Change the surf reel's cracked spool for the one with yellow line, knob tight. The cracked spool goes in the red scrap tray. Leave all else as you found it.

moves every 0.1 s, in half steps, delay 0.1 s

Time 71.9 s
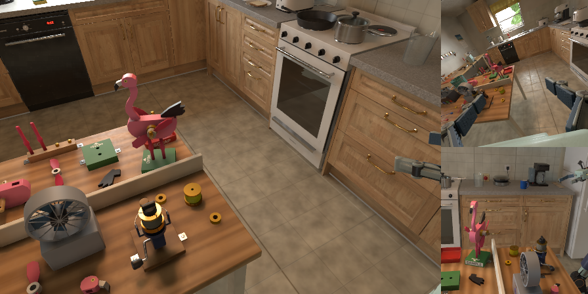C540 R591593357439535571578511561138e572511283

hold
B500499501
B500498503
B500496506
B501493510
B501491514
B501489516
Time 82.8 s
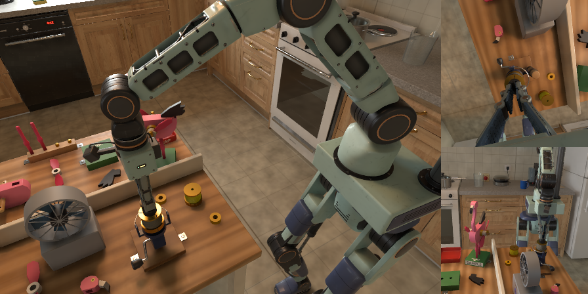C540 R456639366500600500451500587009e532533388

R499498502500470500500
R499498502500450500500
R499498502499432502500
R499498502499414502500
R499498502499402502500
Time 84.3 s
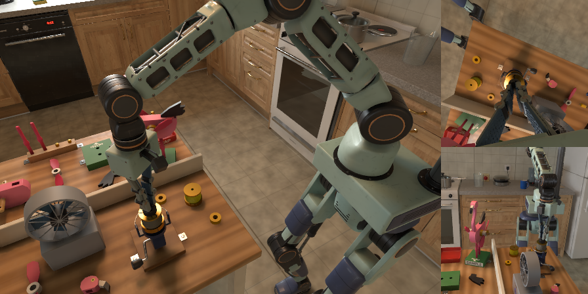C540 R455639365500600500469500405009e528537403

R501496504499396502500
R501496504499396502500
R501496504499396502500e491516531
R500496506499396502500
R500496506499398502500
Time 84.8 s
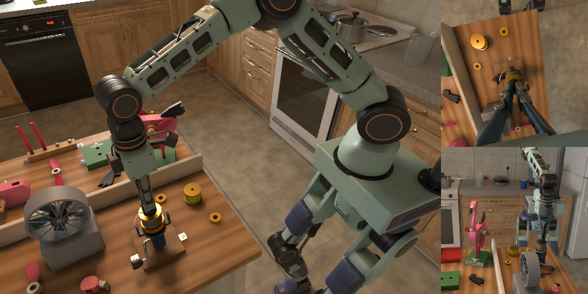C540 R455639365501600500563500423009e525541411

R500496506498396501500
R500496506498396501500e495520534
R500496506497396503500
R500496508498394501500
R500496508498396501500e492524527
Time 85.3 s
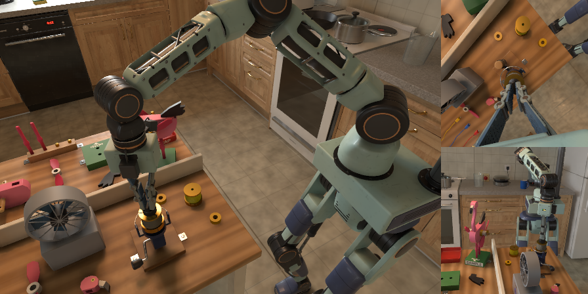C540 R455639365500600501600500510009e523547417

R500496508498396501500e492526527
R500496508498396499500e491526524
R500496508500398500500e490526522
R500496508500396500500
R500496508500396500500
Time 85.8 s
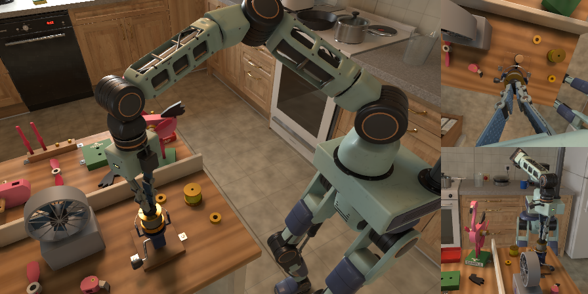C540 R455639365500600500546500589009e521553423

R500496508499400502500
R500496508499412502500e495522517
R500496508499430502500
R500496508499460502500
hold
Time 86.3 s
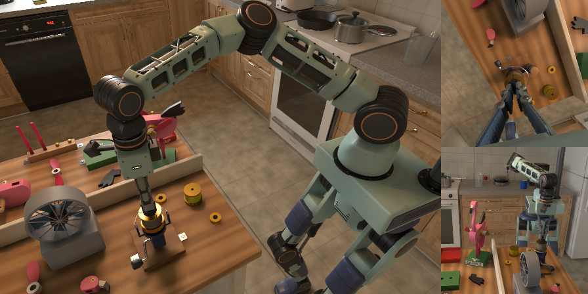C540 R455639365500600500462500593009e519560426

hold
R501496504502514501537
R501496502502534501500
R501496502500566500500
R501498498500594500500e507480490
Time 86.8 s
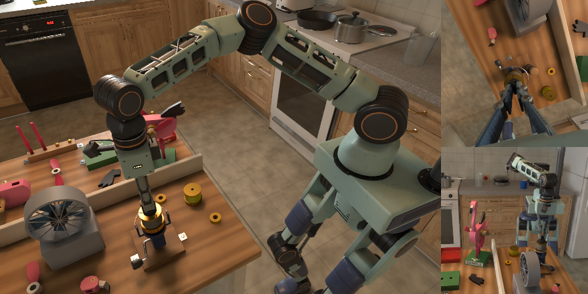C540 R455639365500600500467500595017e519559426

R501500496501608498500
R501502498501608498500
R500500500500608500500e509474484
R501500498500608500500
R501500498501610498500
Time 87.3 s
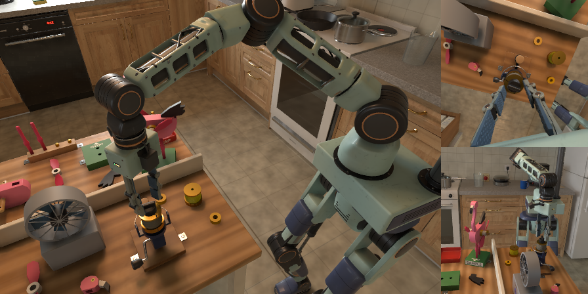C540 R455639365500600500559500581046e521552422

R500500500501608498500e508478479
R500500500501610498500
R500500500501612498500
R500498500501608498500e510480478
R501500498500608500500
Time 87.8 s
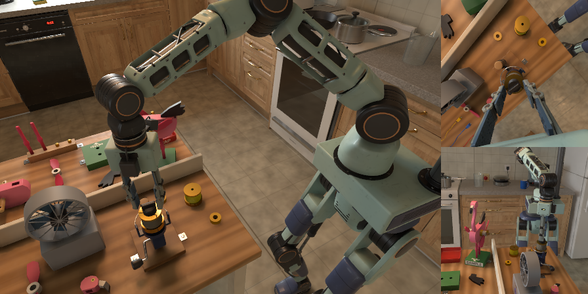C540 R455639365500600500599500488046e524545416

R500500500500608500500
R501500498501608498500e509482476
R501500498501610498500
R500500500501608498500
R500500500501608498500e509486476
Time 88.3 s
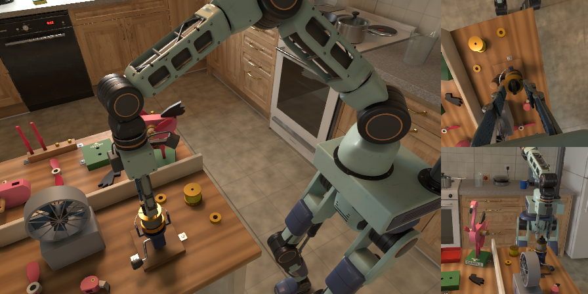C540 R455639365500600500540500409046e527540409

R498500499500610500500
R500500500500610500500
R502498501501610498500e510488474
R501500498501610498500
R498502499501610498500
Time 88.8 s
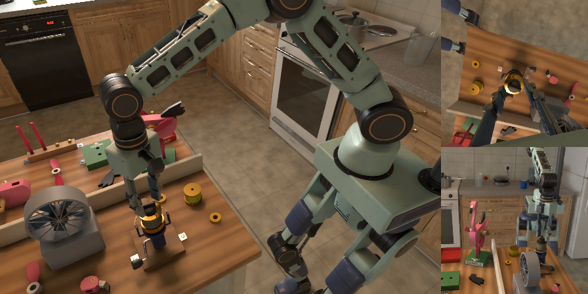C540 R456638365500600500442500419046e529536401

R501500498501610498500e507492475
R500500500500608500500
R500500500502608501500
R500500500501610498500
R500500500501610498500e507496477
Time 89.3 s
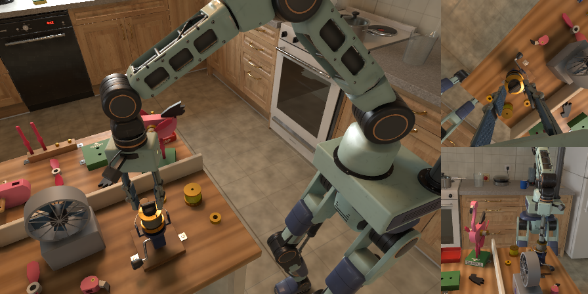C540 R455639365500600500400500509046e531533393

R499500502501606498500
R500500500500592500500
R501500498500574500460
R500500500500548500460
R500500500500520500460
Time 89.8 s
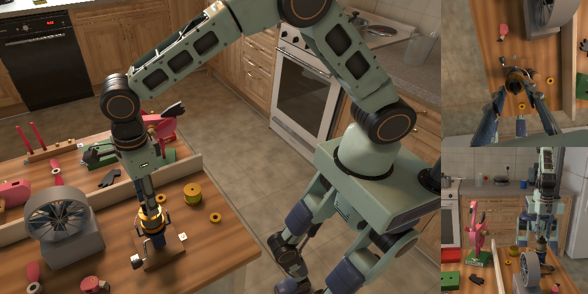C540 R456639365500600500447500585045e533532387

R500500500502480501464e500500492
R500500500502444501500
R501500498500416500500
R501500498500398500500
R501500498500394500500
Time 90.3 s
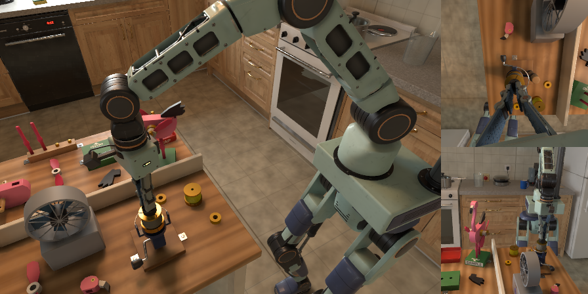C540 R455639366500600500425500566009e533533387

R501500498498392501500
R501500498498390501500e493504533
R501500498498392501500
R501498498498392501500
R501498498498392501500
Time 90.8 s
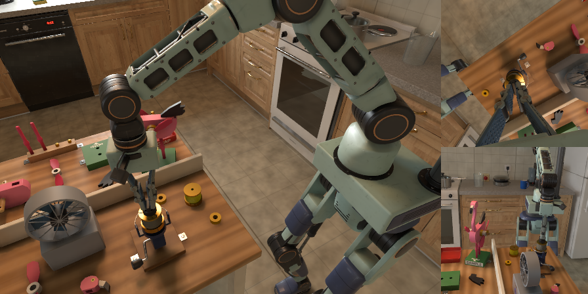C540 R455639365500600501404500470009e531534394

R500498500498392501500e491510533
R500498500498390501500
R500498500498392501500
R500498500499392502500e491512531
R500498500499392502500
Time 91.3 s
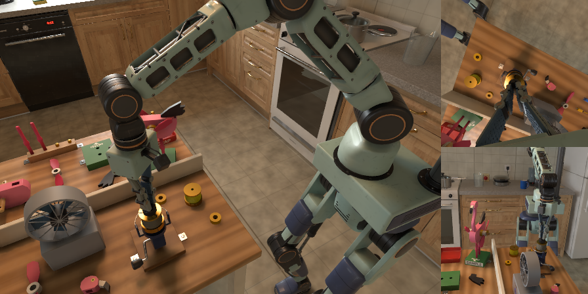C540 R456639365500600500476500403009e529536402

R500498500498394501500
R500498500498392501500
R500498500498392501500e489516530
R500498500498392501500
R500498500498394501500
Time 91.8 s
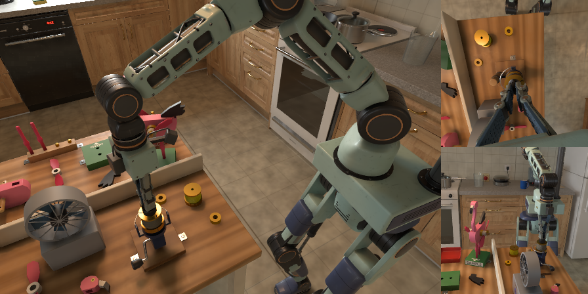C540 R455639365500600501571500430009e526540409

R500498500498392501500e491520531
R500498500498394501500
R500496500498392501500
R502496501498392501500e491524531
R502496501496392501500
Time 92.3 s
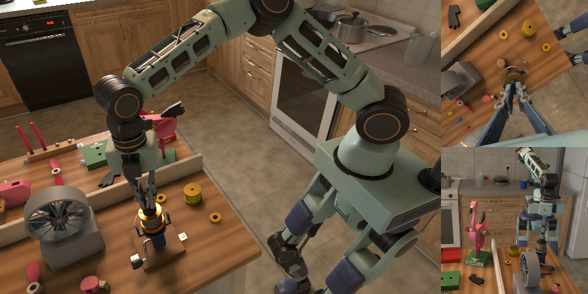C540 R455639365500600501597500524009e523546415

R502496501496392501500
R502496501498390499500
R502496501498392499500
R501496502498394499500e490528522
R501496502498394499500e487538525
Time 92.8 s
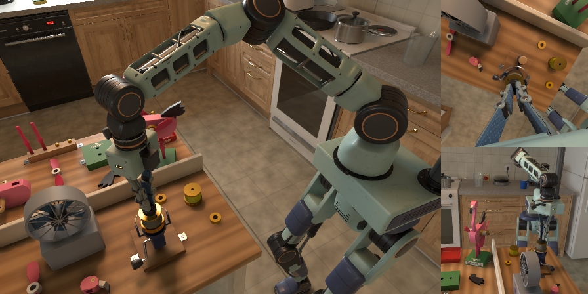C540 R455639365500600500530500596009e521552422

R501496502498408499500
R501496502500426500500e492524514
R501496502500460500500
hold
R501496502500498500500
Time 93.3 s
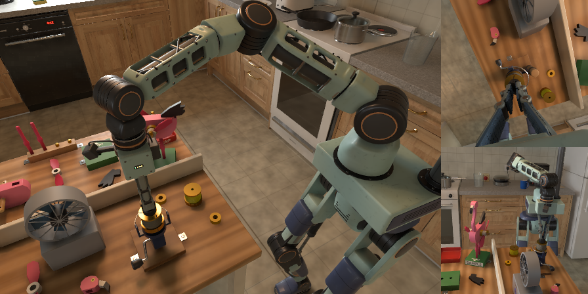C540 R455639365500600500457500590009e518559426

hold
hold
R502498501500500500500
hold
hold
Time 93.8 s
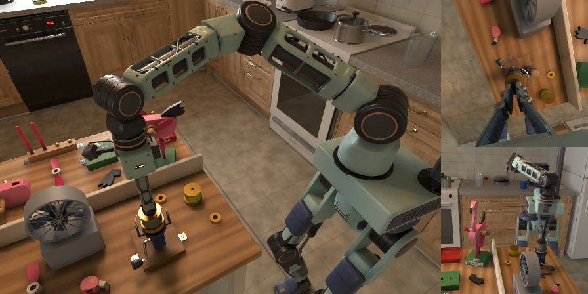C540 R455639365500600500455500590009e518559426

hold
R500500500500500500500
hold
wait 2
R502500501500504500537
R501498502500516500500
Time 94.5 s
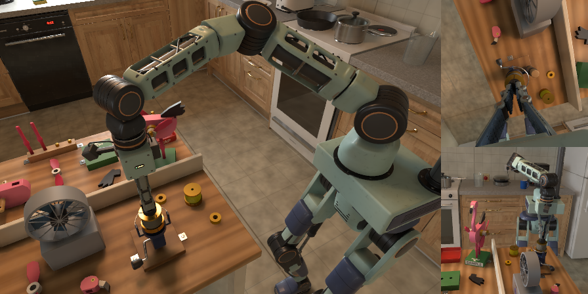C540 R455639365500600500455500590009e518559426

R501496502500534500500
R500498500500566500500
R501500498500594500500e507482491
R500500500500608500500
R502502501499610498500
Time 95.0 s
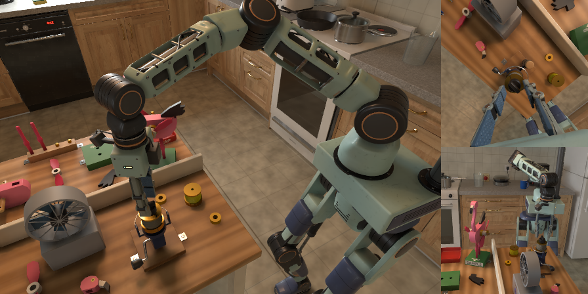C540 R455638365499600500512500599046e520556424

R500500500501610498500
R500500500501610498500e510476480
R501498498500610500500
R500500500500608500500e509478482
R501500498501610498500
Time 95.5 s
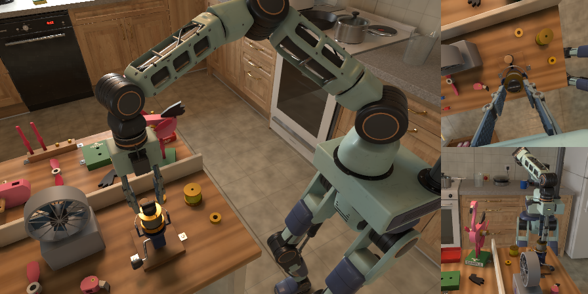C540 R456638365500600500592500539046e523549419

R500500500501608498500
R500498500501610498500e511478476
R501500498500608500500
R500502500500608500500
R500500500501610498500e509482476
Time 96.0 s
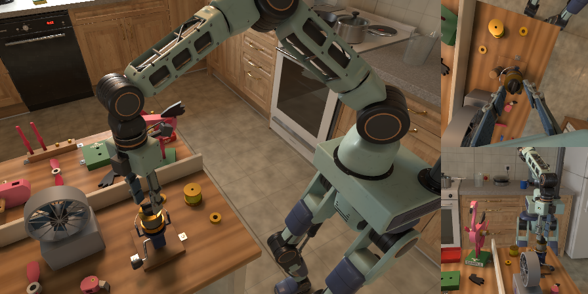C540 R456638365500600500581500441046e525542413

R500498500501610498500
R498500499501608498500
R501500498500608500500e509486476
R500500500500610500500
R500500500501610498500
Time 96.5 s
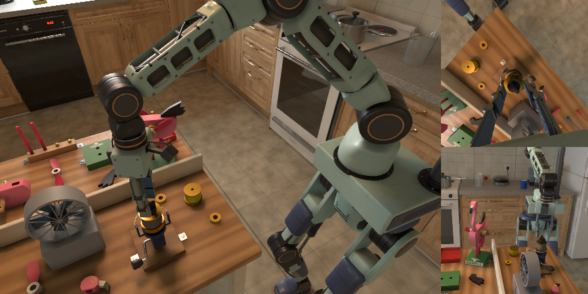C540 R456638365500600500489500401046e528538405

R500500500501608498500
R500500500501610498500e507490475
R500500500500608500500
R500500500500608500500
R501500498501610498500e507494475
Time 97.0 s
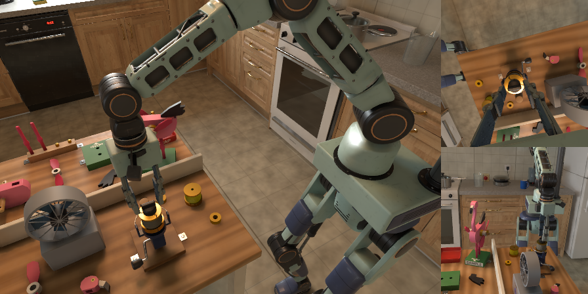C540 R456638365500600500409500459046e530534398

R500500500501608498500
R500502500501610498500
R501500498502608499500
R500500500502606499500e507496477
R500500500500592500500
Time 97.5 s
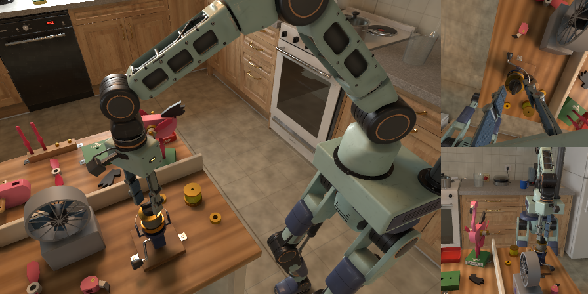C540 R456638365500600500418500558046e532533390

R499500502500574500460
R500500500500548500460
R501500498500520500460e504500487
R500500500500478500464
R500500500500442500500
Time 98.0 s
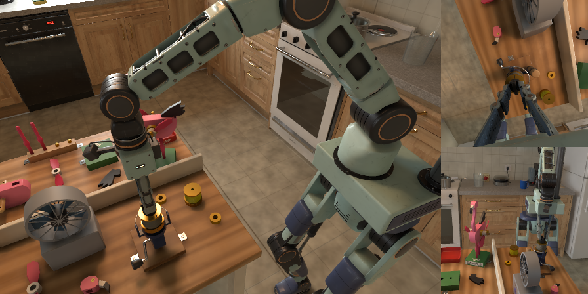C540 R456638365500600500452500588016e533532386

R501500498500416500500
R501498498499400502500
R501498498499392502500
R501498498499392502500
R501498498498392501500
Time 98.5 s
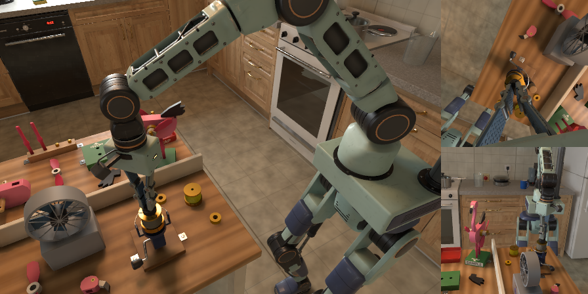C540 R455638365500600501402500520009e532533390

R501498498498392501500
R501498498498392501500
R501498498498392501500e490508535
R501498498498392501500
R500498500498392501500
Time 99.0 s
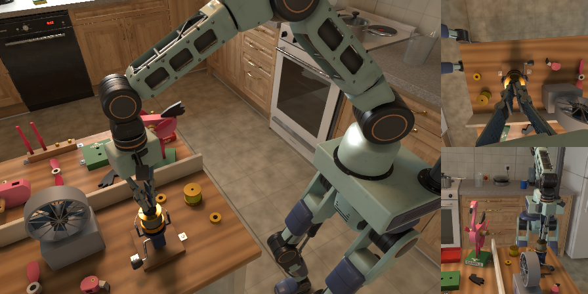C540 R456638365500600501431501427009e530534397

R500498500498390501500
R500498500498392499500
R501498498498392501500e489514532
R501496498498392501500
R501496498498392501500
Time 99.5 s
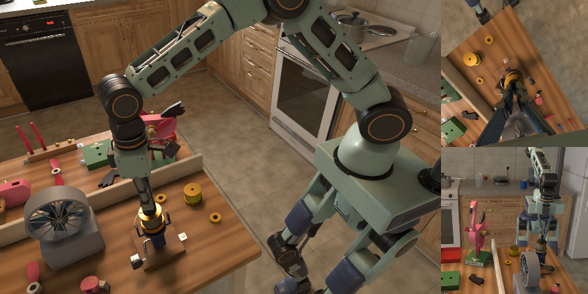C540 R456639365500600501527501404009e528537404

R501496498498392501500e489516530
R500496500498390501500
R501496498498392501500
R501496498498392501500e489520530
R501496498498392501500
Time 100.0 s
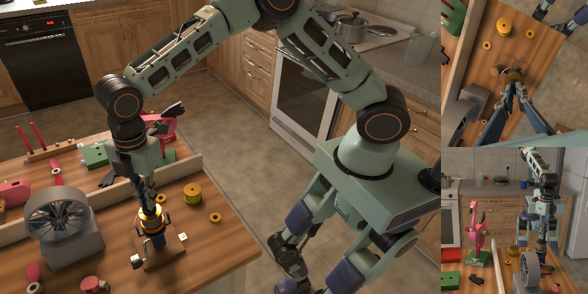C540 R455639365500600501596500473009e525542411

R500496500498392501500
R502496501498392501500
R502496501498392501500e489526530
R502496501498392499500
R502496501498392499500
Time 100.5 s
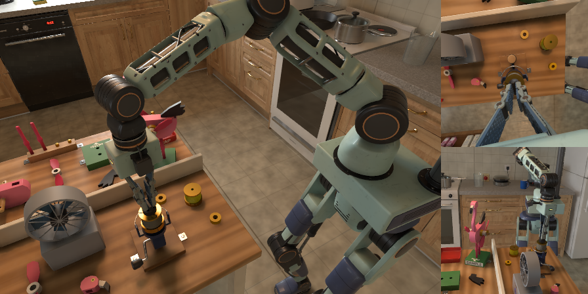C540 R455639365500600501573500568009e523548418

R502496501498390499500
R502496501498392499500e492528523
R502496501498394499500e488536528
R501496502498410499500
R501496502498428499500e493524517
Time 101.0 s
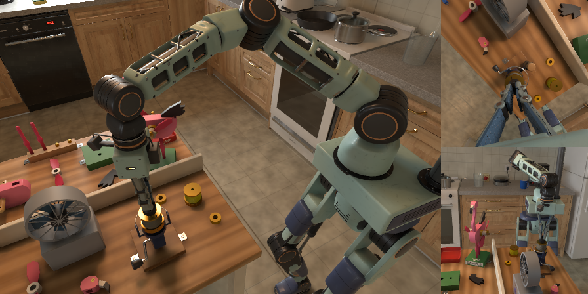C540 R455639365500600501481499598009e520555424

R501496502498458499500
hold
hold
hold
R502500501500500500500
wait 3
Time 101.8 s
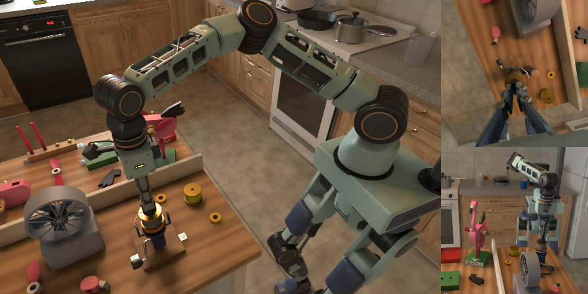C540 R455639365500600500456500590009e519559426

R501498502500516500537
R501496502500536500500
R501496502501566498500
R502498501501594498500e507480490
R501500498500608500500
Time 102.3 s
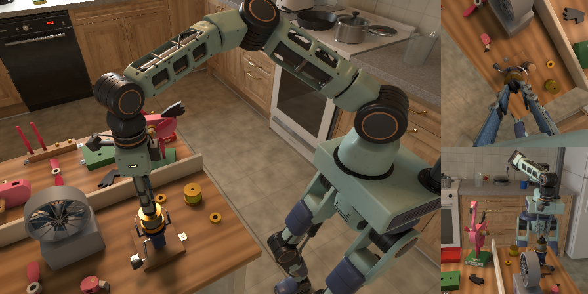C540 R456638365500600500492500600034e520556425

R500500500500608500500
R500500500500610500500e509476482
R499500498501608498500
R500500500501608498500
R500500500500610500500e510476480
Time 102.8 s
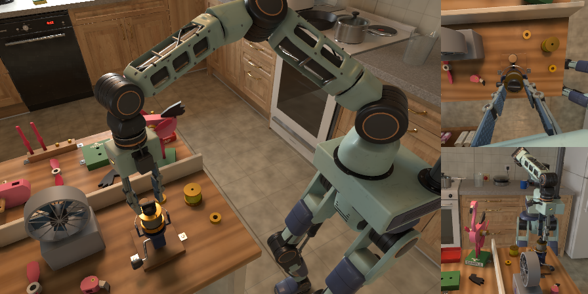C540 R455638365500600500581500558046e522550420

R500500500500610500500
R500500500501608498500
R501500498501610498500e509480476
R498498499500608500500
R500500500500608500500
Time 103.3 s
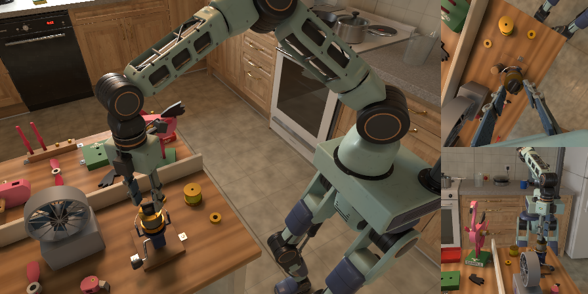C540 R456638365500600500591500459046e525543414

R500500500501610498500
R501500498501608498500e507486475
R500500500501610498500
R500500500500610500500
R501500498500610500500
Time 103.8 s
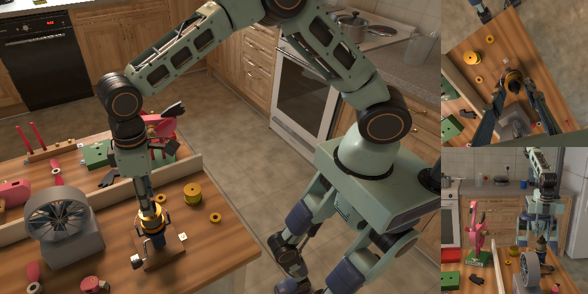C540 R456638365500600500510500401046e527538406

R501500498501608498500e507490477
R500500500501608498500
R499500502501608498500
R500500500500610500500
R500500500500610500500e509492476
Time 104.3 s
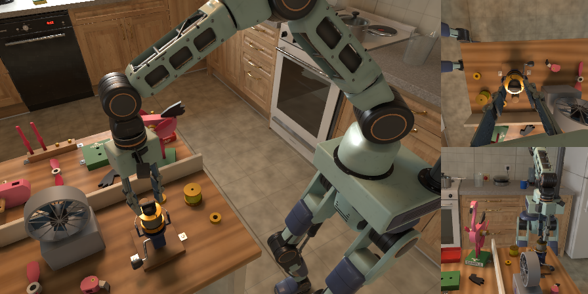C540 R456638365500600500419500441046e530535399

R500500500501608498500
R500500500501608498500
R501500498501608498500
R501500498501610498500e507496477
R498500499502606501500
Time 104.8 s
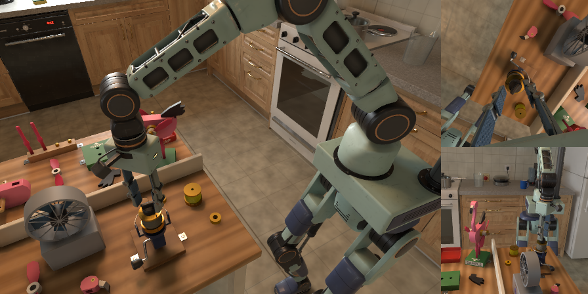C540 R456638365500600500408500540046e532533391

R499500502502594501500
R501500498501572498460
R500500500501548498460
R500502500500520500460
R500500500499480502462e504498495
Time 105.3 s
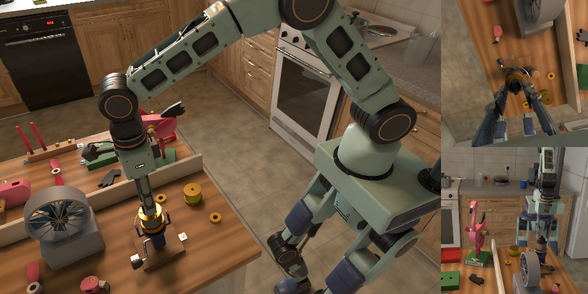C540 R455638365500600500454500589032e533532385

R499500502499444502500
R501500498500416500500
R501500498500398500500
R501498498499392502500
R501498498499392502500
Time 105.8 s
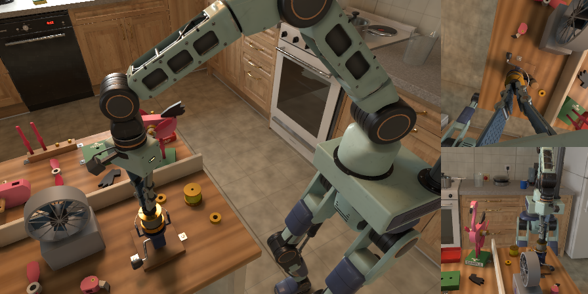C540 R455638365500600500409500540009e533533387

R501498498500392500500e491504533
R501498498500392500500
R500498500498394501500
R500498500498394501500
R500498500499392502500
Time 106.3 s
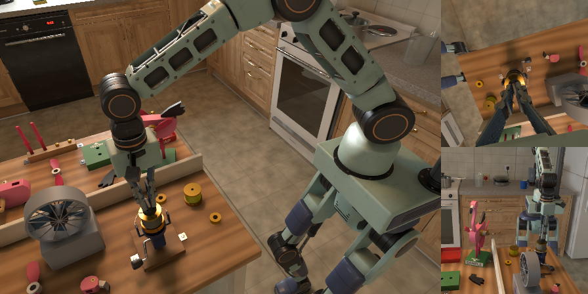C540 R456638365500600500418500443009e531534395

R500498500499390502500
R500498500498392501500e491512533
R500498500498392501500
R500498500498392501500
R500498500499392502500
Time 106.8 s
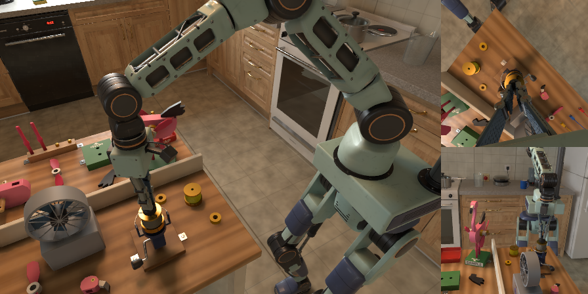C540 R456638365500600501507501400009e529536402

R500498500498392501500e491514533
R500496500498394501500
R500496500498392501500
R500496500498390501500e491518533
R500496500498392501500
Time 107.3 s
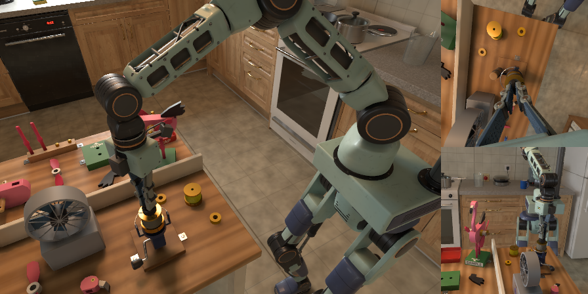C540 R455638365500600501589500454009e526540409

R500496500498394501500
R500496500498392501500
R502496501496392501500e491524533
R502496501496392501500
R502496501498390499500
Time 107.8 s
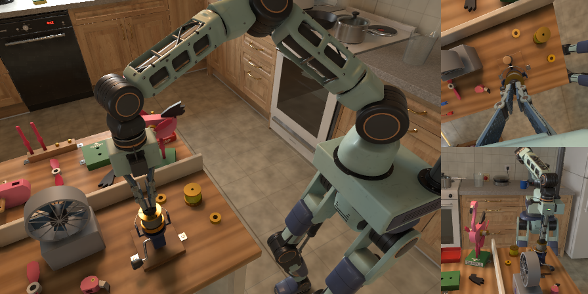C540 R455638365500600501585500552009e524546416

R502496501498392499500
R502496501498394499500e490528526
R502496501498392499500
R501496502498394499500e489534526
R501496502498408499500
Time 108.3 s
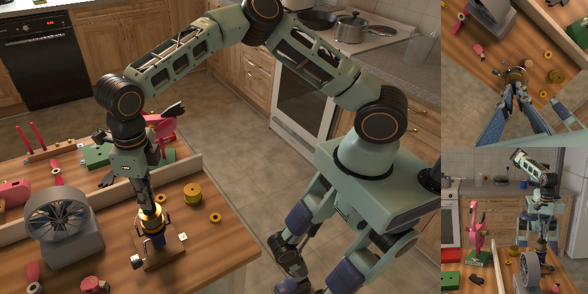C540 R455638365499600501499499600009e521553422

R503496503498428499500e493524517
R503496503500460500500
R503496503500486500500
hold
hold
